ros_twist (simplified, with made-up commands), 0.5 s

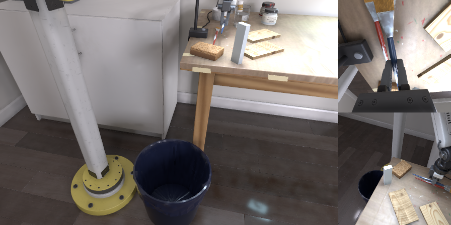R 396 502 821, 0 0 -100, 97 23 0, 10. Camera 658 -453 1109, -38 68 -63, 87 48 0

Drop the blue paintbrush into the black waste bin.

twist: {linear: {x: -0.018, y: -0.061, z: 0.033}, angular: {x: 0.00, y: 0.00, z: 0.00}}
gripper: {position: 0.000}
